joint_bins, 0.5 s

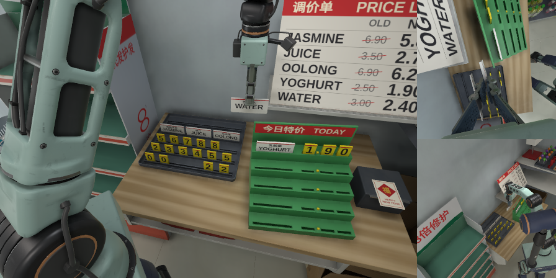R joints -21 29 -1 83 1 68 -118, 539 191 294, 1 0 -100, -67 -74 -1, 5. Torso joints 437. Base. Camera 155 -230 658, 36 64 -68, 85 -53 -5

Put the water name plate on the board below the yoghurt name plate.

165 113 125 169 129 101 82 0 128 128 128 128
